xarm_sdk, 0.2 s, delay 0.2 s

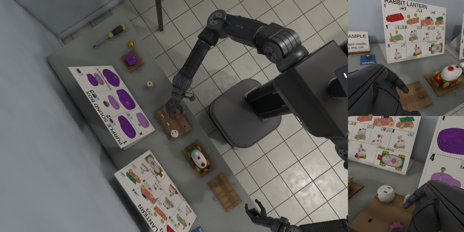R 478 -244 832, 1 53 -85, 100 -1 0, 23, tips 13 15 105, 13 64 106, 5 36 62, -9 34 56, -18 33 50. L 435 285 928, -24 -72 -65, -97 14 20, 21, tips 13 -16 105, 13 -63 106, 5 -36 62, -9 -34 55, -18 -33 50. Base. Camera 559 -168 2058, -5 -7 -100, -82 57 1
right.set_servo_cartesian([478.2, -244.0, 831.7, 179.7, -32.1, 89.6])
right.set_gripper_position(239)
right.move_thumb(12.6, 14.8, 104.9)
right.move_index(12.8, 63.8, 105.7)
right.move_middle(5.4, 36.3, 61.9)
right.move_ring(-8.7, 33.7, 55.5)
right.move_little(-18.2, 32.6, 49.7)
left.set_servo_cartesian([434.8, 284.7, 927.5, 162.7, -46.8, -85.3])
left.set_gripper_position(222)
left.move_thumb(12.8, -15.7, 104.7)
left.move_index(12.6, -62.7, 105.5)
left.move_middle(5.3, -36.2, 61.9)
left.move_ring(-8.8, -34.2, 55.3)
left.move_little(-17.8, -32.9, 49.7)
base.move(0.0, 0.0, 0.0)

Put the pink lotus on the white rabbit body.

right.set_servo_cartesian([475.3, -256.5, 815.4, 179.8, -31.9, 89.5])
right.move_thumb(12.7, 14.7, 104.9)
right.move_middle(5.4, 36.4, 62.0)
right.move_ring(-8.7, 33.7, 55.6)
right.move_little(-17.7, 32.7, 49.3)
left.set_servo_cartesian([434.9, 285.1, 927.3, 162.7, -46.8, -85.3])
left.move_thumb(12.9, -15.5, 104.7)
left.move_index(12.6, -62.1, 105.5)
left.move_middle(5.3, -36.2, 61.8)
left.move_little(-17.4, -33.0, 49.6)
base.move(0.0, 0.2, 0.0)
